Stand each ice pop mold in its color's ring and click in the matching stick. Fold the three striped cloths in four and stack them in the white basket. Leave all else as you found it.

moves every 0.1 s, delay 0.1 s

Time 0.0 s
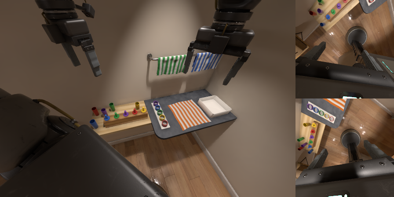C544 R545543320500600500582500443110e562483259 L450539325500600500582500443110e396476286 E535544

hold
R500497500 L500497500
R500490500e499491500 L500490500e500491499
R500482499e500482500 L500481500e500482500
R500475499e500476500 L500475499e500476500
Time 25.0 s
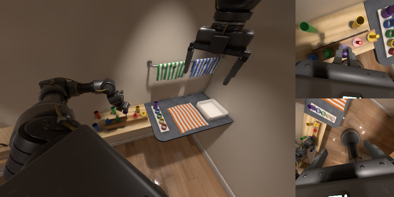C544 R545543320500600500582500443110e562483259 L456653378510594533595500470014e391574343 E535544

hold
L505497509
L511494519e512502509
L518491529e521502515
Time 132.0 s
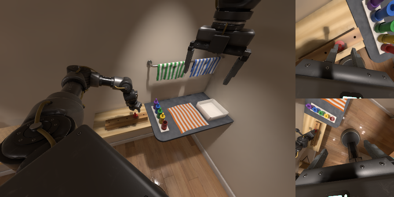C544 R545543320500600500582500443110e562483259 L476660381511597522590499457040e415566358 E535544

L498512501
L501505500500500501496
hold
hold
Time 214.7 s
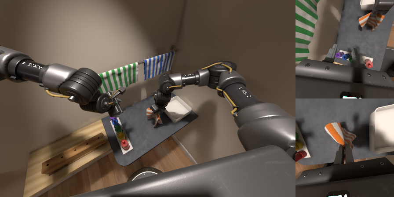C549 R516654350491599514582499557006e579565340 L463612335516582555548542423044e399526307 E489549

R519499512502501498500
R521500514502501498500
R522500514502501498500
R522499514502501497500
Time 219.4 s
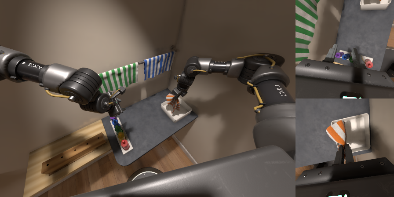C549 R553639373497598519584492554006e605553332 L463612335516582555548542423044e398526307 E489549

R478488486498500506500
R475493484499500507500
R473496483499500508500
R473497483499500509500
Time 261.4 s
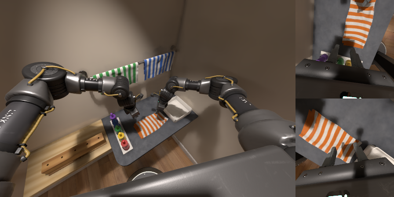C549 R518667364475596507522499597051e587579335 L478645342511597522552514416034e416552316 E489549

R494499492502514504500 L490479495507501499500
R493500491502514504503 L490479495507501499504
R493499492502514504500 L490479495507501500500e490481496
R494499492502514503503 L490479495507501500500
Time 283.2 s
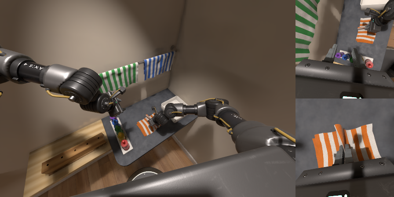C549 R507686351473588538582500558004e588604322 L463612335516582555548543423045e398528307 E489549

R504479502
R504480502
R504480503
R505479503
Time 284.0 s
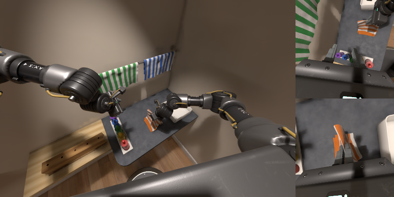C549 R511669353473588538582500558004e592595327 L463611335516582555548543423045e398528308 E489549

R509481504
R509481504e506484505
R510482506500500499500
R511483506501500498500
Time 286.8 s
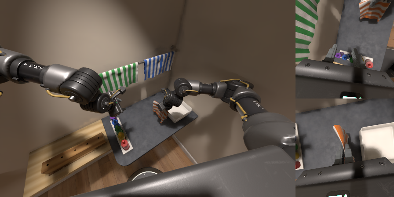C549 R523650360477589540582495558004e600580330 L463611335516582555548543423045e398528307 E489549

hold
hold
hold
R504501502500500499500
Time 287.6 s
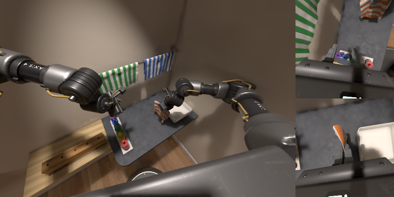C549 R526651362478589541582494557004e602580329 L463611335516582555548543423045e398528308 E489549

R517506511501501499500
R516506510501501499500
R516506510502501499500
R516506510502500499500e511498494
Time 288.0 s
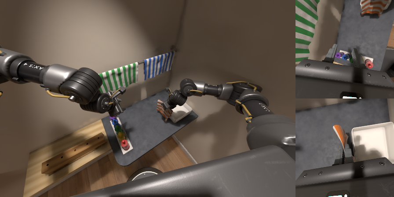C549 R533654366480588542582492557004e607581326 L463611335516582555548543423045e398528307 E489549

R516506510501500499500
R517507510501500499500
R516508510501500499500
R516508510501500498500
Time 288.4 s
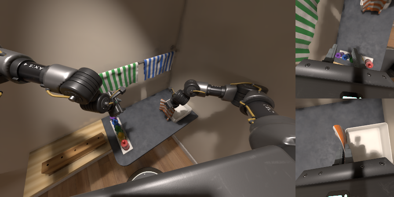C549 R539657370481588543582490556004e611580324 L463611335516582555548543423045e398528308 E489549

R515508510
R515508509501500499500
R515509509501500499500
R515509509
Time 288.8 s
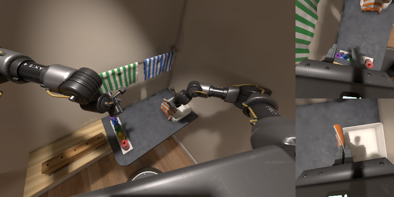C549 R546660374483588544582488556004e614581322 L463612335516582555548543423045e398528307 E489549

R515510509
R515510509501500499500
R514510508
R514510508
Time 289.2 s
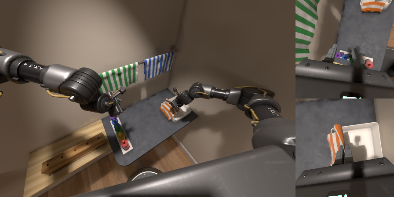C549 R551664378484588545581486557004e616582320 L463611335516582555548543423045e398528308 E489549

R514510509
R514511509501500499500
R515511509
R514511508501500498500
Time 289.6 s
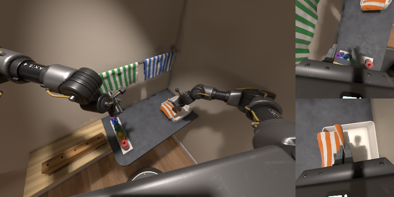C549 R557669381484588546581485556004e617584318 L463611335516582555548543423045e398528308 E489549

R514511508
R513512508501500499500e499501500
R513513508501500499500
R512513508501500499500
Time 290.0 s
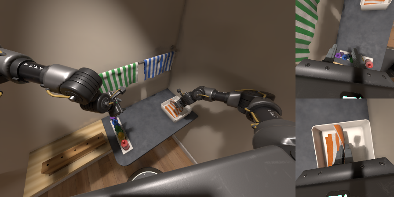C549 R563673385486588546581483556004e617585317 L463612335516582555548543423045e398528308 E489549

R512514507
R512514507501500499500
R512514507
R511514507
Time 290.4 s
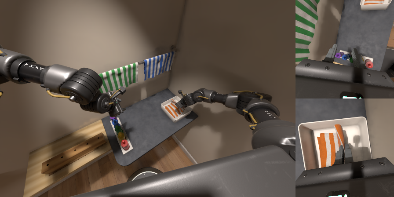C549 R568679388487587547581482556004e617587317 L463612335516582555548543423045e398528308 E489549

R511514506
R511514506
R511514507501500499500
R509512505
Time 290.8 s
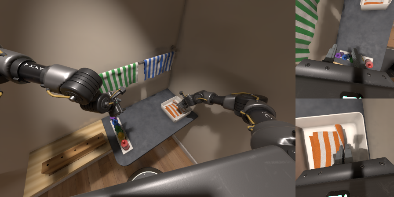C549 R572685391487587547581481556004e615590317 L463612335516582555548543423045e398528308 E489549

R506508503
R503504502
R501501501
hold
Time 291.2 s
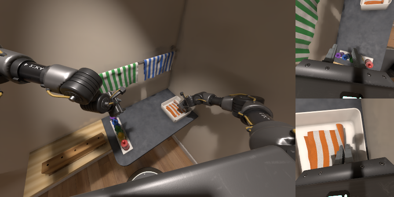C549 R574688392488587548581480556004e614592317 L463612335516582555548543423045e398528308 E489549

hold
hold
R500500500500500500516
hold
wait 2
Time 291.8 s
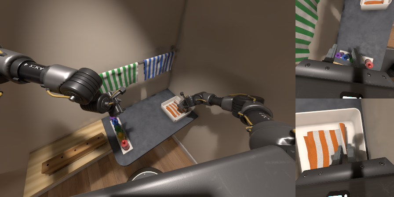C549 R574688392488587548581480556021e614592317 L463612335516582555548543423045e398528308 E489549

hold
hold
R501493501
R503485502499500500503
R504475502
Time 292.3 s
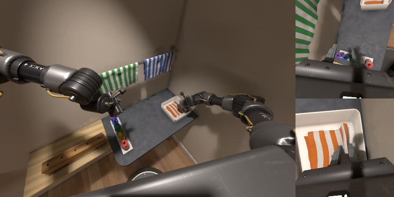C549 R574686392488587548580480556020e614591317 L463612335516582555548543423045e398528307 E489549

R503470501499500500503
R499468500e510480503
R495469498498501499500
R490470497497501499500
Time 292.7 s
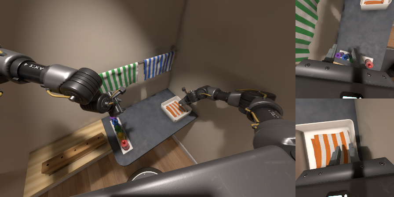C549 R575675392488588547581481556026e618585317 L463611335516582555548543423045e398528308 E489549

R488470496496501499505
R486471495496500499500
R483473494496500498500
R480475494495498499500
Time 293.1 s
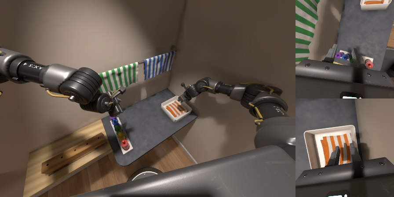C549 R570663390490590543581483556031e618578319 L463611335516582555548543423045e398528307 E489549

R478476495495497499505
R476477495494496499500
R474479494494496499503
R474479494494496499500
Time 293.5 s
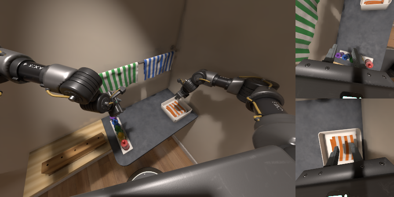C549 R561653388489593536578485561039e614574324 L463611335516582555548543423045e398528307 E489549

R475480494495496499500
R479483496496496500500e484487512
R486488497497497500500
R493493498498499500500
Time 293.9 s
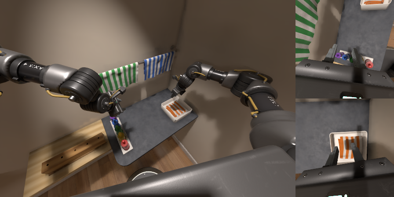C549 R552646387488595530575489566039e608569329 L463612335516582555548543423045e398528308 E489549

R498498499499500500504
hold
R500500500
hold
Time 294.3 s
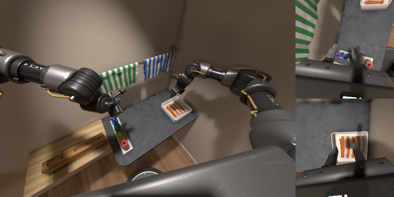C549 R551645386488595528574490566043e606568330 L463612335516582555548543423045e398528308 E489549

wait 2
R495493498501496500500 L498495501499500501500
R489485496502492500503 L497490502
R482475493503488501500 L495484504499499501500e498482493
R478470490504485501500 L493481504498498502500
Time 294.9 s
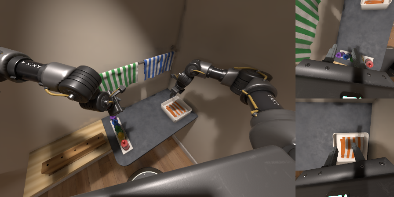C549 R549643386487595529571489570043e606567330 L463610336515582555547542423045e397527307 E489549

R476467490504483501496 L492478505498498502500
R476467490504482501497 L493478505498499502500
R475467490504482501500 L493478506498499502500
R475467490504483501500e498479503 L493479506498499502500
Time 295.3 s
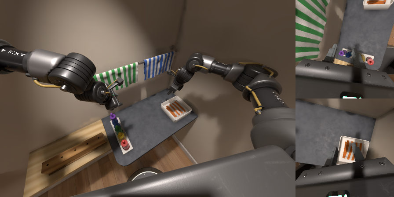C549 R540630382479593530554485583042e606562331 L460602338512584553548542423045e396519304 E489549

R475467490504483501500e497479503 L493479506498499503500
R475466490504483501500e496480503 L493479505498499503500
R475466489504482502505 L493477505498498502500
R475467489504482502500 L493478505498498502500
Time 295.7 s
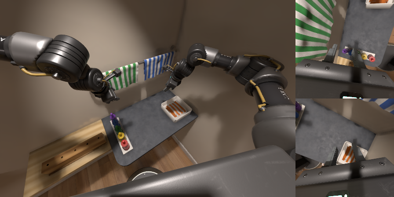C549 R530617378470591530533481592043e605554332 L457593340509586551547541422045e395512300 E489549

R475468490504483501497e493478503 L492479505499499502500
R475469492505484501500e491473503 L492480506499499502500e502480489
R474470494508485500500 L492480507498499502500e504476487
R473471496511486499500 L492481508498499503500e505479488
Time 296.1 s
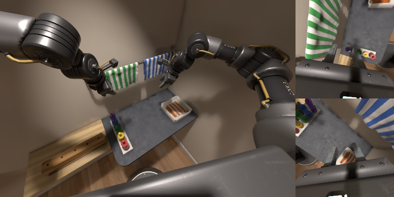C549 R520604374462588527511475596045e602546333 L454585342505587549548541422045e394506296 E489549

R473472498512488498500 L491483508498499502500
R472472500513488498500 L490485510498498502500
R471473500513488498500 L488487512498498502500
R471474500513488498500 L488489513498499502500
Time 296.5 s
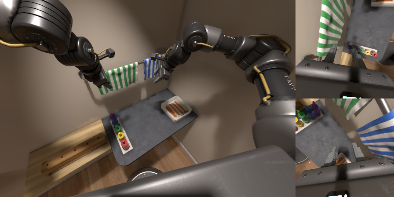C549 R509593373458584534493460591045e596539335 L451578346502589546548540422045e395500292 E489549

R471473499513488498500 L488491515498499502500
R471473500513488498500 L488493515498499502500
R471474501513488498500 L487495516498499502500
R470476505513489498500 L486496517498499501500
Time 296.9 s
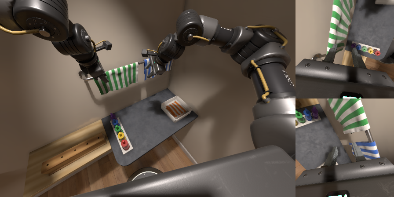C549 R498582373455579541477445580045e589533337 L446574351499590544548539421045e395499292 E489549

R468482513513490498500 L485496518498499501500
R466488521512492499500e475495504 L485496518498499502500
R471494523509494500500 L488497515e506496501
R479496519507496500500 L492497510499499501500e505493498
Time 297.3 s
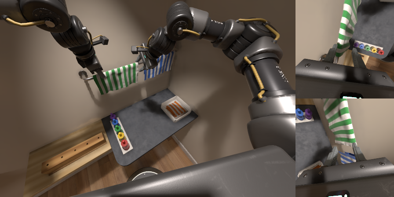C549 R485575378451573548465433566045e580529339 L440572358497591541548537421045e396500293 E489549

R490499511 L497497504
L500498501
hold
hold
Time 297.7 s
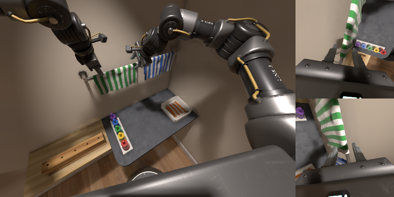C549 R480574383449570550462430560045e575530339 L438572361495592540549537421045e397499292 E489549

hold
R498502502 L499503501500500500503
R497504503500500500503 L499506501500500500497
R496507505 L498510502
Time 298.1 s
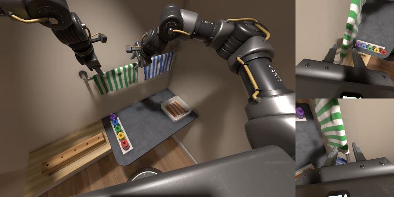C549 R480574383449570550463429560045e575530339 L438572361495592540549537421045e397499292 E489549

R495509506500500500496 L497512503501500500493
R495510507 L497513504
R494510508500500501491 L497513504
R494509508 L497513504
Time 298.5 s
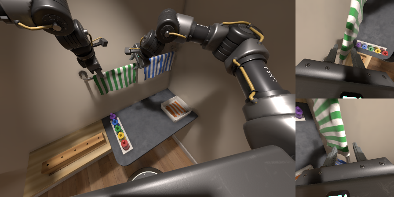C549 R478577386449570550463429560048e573532340 L437576362495591541549537421040e396501294 E489549

R495509507 L498512503
R496507505 L498509503
R497505503 L498507502500500500503
R498502502
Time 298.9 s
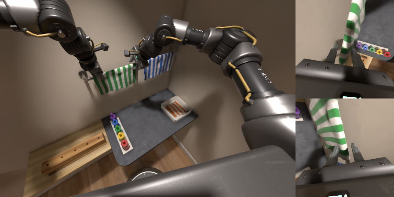C549 R476581389448569550463429560039e571535341 L436581364495591541549537421040e395505295 E489549

hold
R500500500 L500499500500500500495
hold
hold
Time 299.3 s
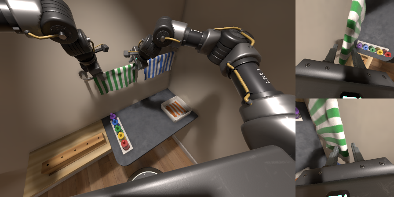C549 R475581389448569550463429560039e571536341 L436582364495591540549537421043e395505296 E489549

hold
hold
R500500499500500500497 L500500499501500500497
hold
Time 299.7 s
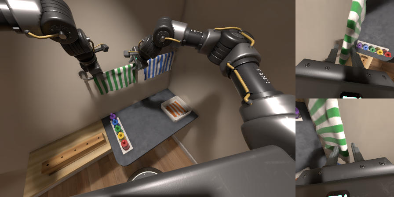C549 R475582389448569550463429560039e571536341 L436582364495591540549537421038e395505296 E489549

L501500499500500500497
R500499500500500500497
L500500500500500500497
R500500500500499500497
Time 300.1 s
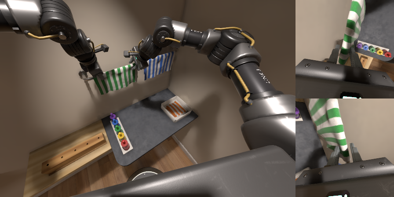C549 R475582389448569550463429560033e571536341 L436582364495591541549538421032e395505296 E489549

R500500500 L500500500500500500497
R500500500500500500497
L500500500500500500497
R500500500500500500497
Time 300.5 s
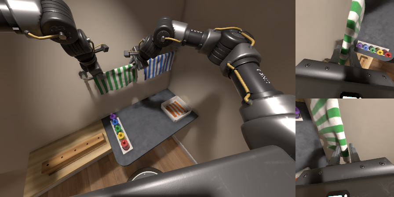C549 R475582389448569550463429560027e571536341 L436582364495591541549538421026e395505296 E489549

L500500500500500500497
R500500500500500500497
L500499499500500500497
R500499499500500500497
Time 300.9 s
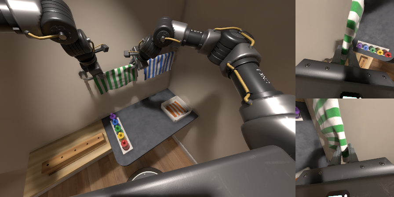C549 R475582389448570550463429560021e571536341 L436582364495591541549538421020e395505296 E489549

hold
R500499500500500500497
hold
hold
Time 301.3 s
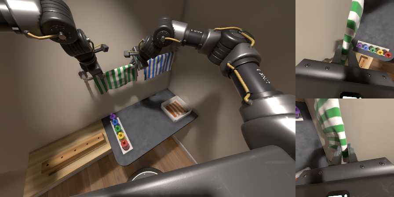C549 R475582389448570550463429560018e571536341 L436582364495591541549538421018e395505296 E489549

hold
hold
hold
hold
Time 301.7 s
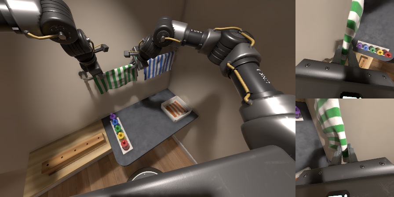C549 R475582389448570549462430560018e571536341 L436582364495591541549538421018e395505296 E489549

R500498499 L500499499
R501497498 L501497499
R501496498 L501496498
R502495497 L501495498
R502494497 L501495498
R502494496 L501495498
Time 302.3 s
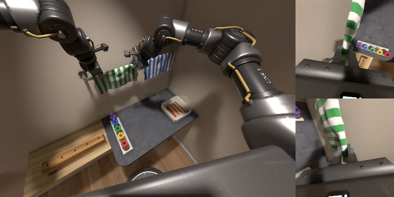C549 R476581388448570549462430560018e571535341 L436581364495591541549538421018e395505295 E489549

R501495497 L501495498
R501496497 L501495498
R501496497 L501495498
R501496497 L501496498
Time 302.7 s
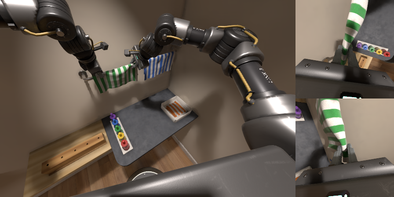C549 R476580387448570549463430560017e572534341 L437579363495591541549538421018e395504295 E489549

R501497498500500500497 L501497498500500500497
R501499498500500500500 L500497499
R501499498 L500496499
R501498498500500500497 L501496499500500500497
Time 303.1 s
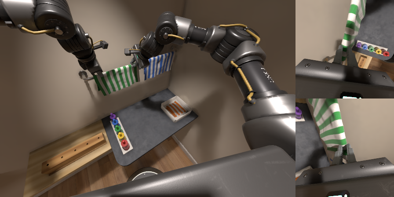C549 R477578386448570550463429560014e573534340 L437578363495591541549538421014e396503295 E489549

R500500499 L500500499
R500500500500500500497 L500501500500500500497
hold
R500500501500500500497 L500500501500500500497
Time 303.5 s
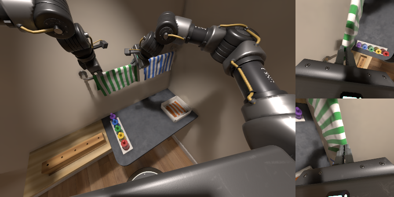C549 R477578386448570550463429560005e572534341 L437578363495591541549538421007e395503295 E489549

hold
hold
hold
hold
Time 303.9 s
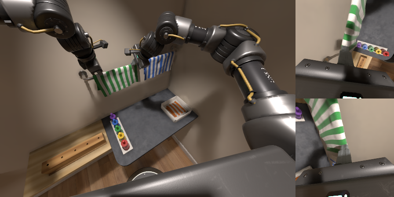C549 R477578387448570550463429560000e573534340 L437578363495591541549538421000e396503295 E489549

hold
hold
hold
hold
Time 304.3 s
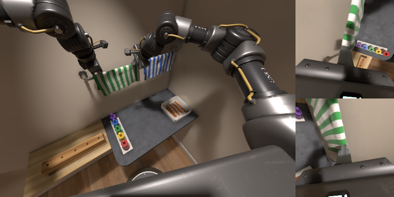C549 R477578387448570550463429560000e573534340 L437578363495591541549538421000e396503295 E489549

hold
hold
hold
hold
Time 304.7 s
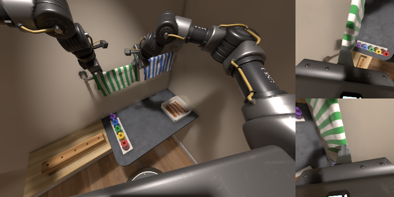C549 R477578387448570550463429560000e573534340 L437578363495591541549538421000e396503295 E489549

hold
hold
hold
hold
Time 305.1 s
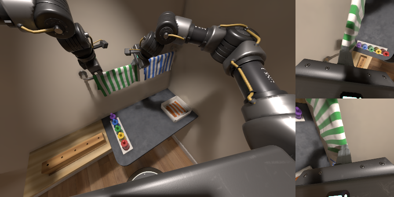C549 R477578387448570550463429560000e573534340 L437578363495591541549538421000e396503295 E489549

hold
hold
hold
hold
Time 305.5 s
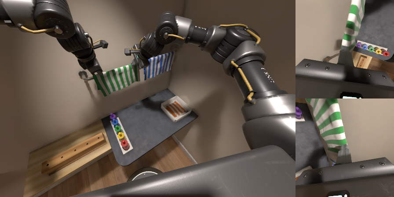C549 R477578387448570550463429560000e573534340 L437578363495591541549538421000e396503295 E489549

hold
hold
hold
hold
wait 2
